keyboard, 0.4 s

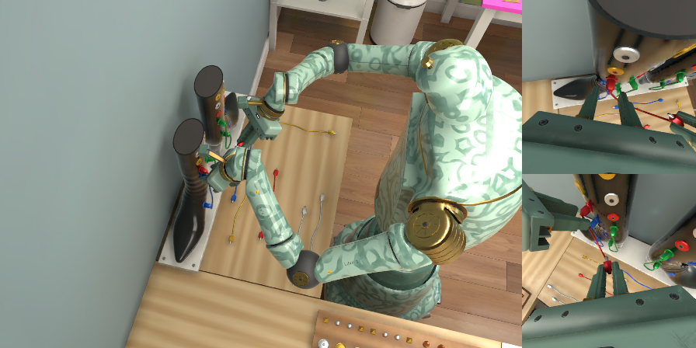R -29 1191 750, -51 82 -26, -45 0 89, 12. L -116 1199 656, -48 81 33, 56 0 83, 34. Base. Camera 1459, 1 88 48, 100 -2 0

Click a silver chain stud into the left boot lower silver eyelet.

R> x12 L> d1 r1 s1
